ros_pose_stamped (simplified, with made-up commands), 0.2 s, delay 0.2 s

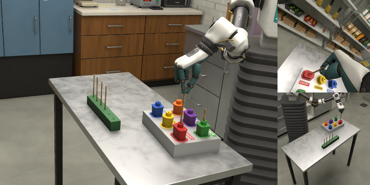R 629 -343 228, 3 -2 -100, 47 -88 4, 0, tips 15 38 124, 17 50 125, 6 45 63, -10 43 56, -22 42 50. Base. Camera 1759 -248 641, -91 -20 -36, -24 97 7
pose: {position: {x: 0.6292, y: -0.3426, z: 0.2276}, orientation: {x: 0.970, y: 0.241, z: 0.014, w: 0.016}}
gripper: {position: 0.0000}
thumb: {thumb_x: 0.0153, thumb_y: 0.0379, thumb_z: 0.1240}
index: {index_x: 0.0168, index_y: 0.0498, index_z: 0.1251}
middle: {middle_x: 0.0061, middle_y: 0.0448, middle_z: 0.0631}
ring: {ring_x: -0.0100, ring_y: 0.0427, ring_z: 0.0559}
little: {little_x: -0.0220, little_y: 0.0420, little_z: 0.0505}
base: {forward: 0.0000, left: 0.0000, turn_left: 0.000}

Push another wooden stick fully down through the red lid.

pose: {position: {x: 0.6298, y: -0.3426, z: 0.2216}, orientation: {x: 0.970, y: 0.241, z: 0.013, w: 0.015}}
thumb: {thumb_x: 0.0173, thumb_y: 0.0489, thumb_z: 0.1210}
index: {index_x: 0.0178, index_y: 0.0439, index_z: 0.1231}
middle: {middle_x: 0.0061, middle_y: 0.0444, middle_z: 0.0631}
ring: {ring_x: -0.0102, ring_y: 0.0429, ring_z: 0.0557}
little: {little_x: -0.0216, little_y: 0.0420, little_z: 0.0504}
base: {forward: 0.0000, left: -0.0001, turn_left: 0.000}
